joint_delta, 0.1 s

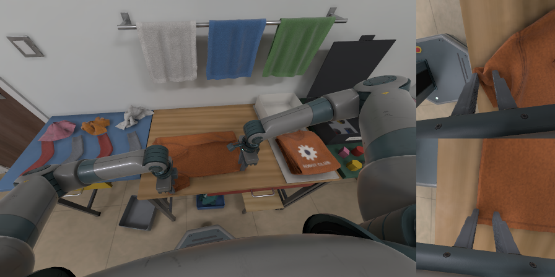R joints 84 47 -120 126 65 -66 -2, 440 -235 23, 1 0 -100, 100 -4 1, 29. L joints 51 33 -83 130 56 -99 -1, 386 109 24, 0 0 -100, 100 -5 0, 29. Torso joints 747. Base. Camera 129 -13 685, 60 -10 -79, -17 -99 0

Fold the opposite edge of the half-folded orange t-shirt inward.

R498499500499498501502500 L499500498499497503497497 B500500500
